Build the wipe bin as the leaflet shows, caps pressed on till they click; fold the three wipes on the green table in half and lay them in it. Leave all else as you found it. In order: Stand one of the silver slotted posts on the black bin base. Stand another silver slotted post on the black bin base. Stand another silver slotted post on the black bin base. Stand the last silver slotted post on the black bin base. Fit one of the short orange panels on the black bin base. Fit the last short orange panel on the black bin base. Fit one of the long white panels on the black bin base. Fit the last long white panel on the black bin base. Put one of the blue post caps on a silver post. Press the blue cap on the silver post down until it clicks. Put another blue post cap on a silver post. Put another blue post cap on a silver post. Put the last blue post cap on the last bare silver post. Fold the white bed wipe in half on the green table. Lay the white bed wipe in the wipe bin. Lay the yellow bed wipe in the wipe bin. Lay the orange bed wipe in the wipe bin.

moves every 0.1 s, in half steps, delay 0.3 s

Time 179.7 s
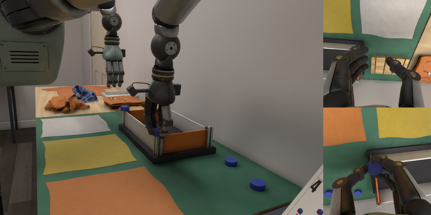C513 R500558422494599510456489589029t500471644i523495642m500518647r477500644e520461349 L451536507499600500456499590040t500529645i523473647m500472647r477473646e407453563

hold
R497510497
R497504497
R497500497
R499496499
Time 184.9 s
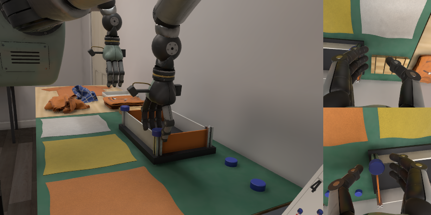C513 R500558422494599509456489589060t500459645i523536647m500536646r477536646e520461348 L451536507499600500456499590040t500529645i523473647m500472647r477473646e407453563

R530446497
R554468497499500499500t500501500
R571492499497500497500
R578504498e502498507
R578506498497500497500
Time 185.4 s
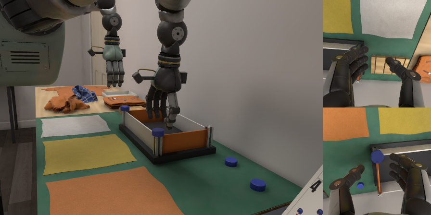C513 R505548421494599509456489589057t500462645i523536647m500536646r477536646e518457345 L451536507499600500456499590040t500529645i523473647m500472647r477473646e407453563

R578506498
R575508498
R576508496498500496500
R578508498
R576508499498500496500e509498529
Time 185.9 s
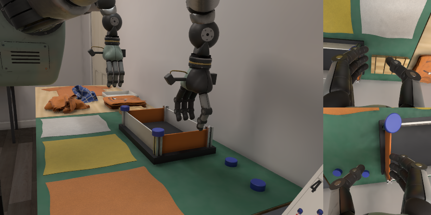C513 R526549421495600507456492590056t500462645i523536647m500536646r477536646e518457346 L451536507499600500456499590040t500529645i523473647m500472647r477473646e407453563

R575512498497500497500
R566524498
R552542499498500496500
R533560500
R511572502
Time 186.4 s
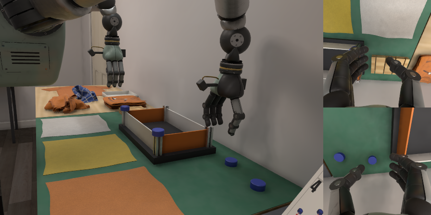C513 R548553420497600505456494590056t500462645i523536647m500536646r477536646e521457352 L451536507499600501456499590040t500529645i523473647m500472647r477473646e407453563

R501578501
R499570501e509534517
R497550500e506522514
R497528500
R497512500
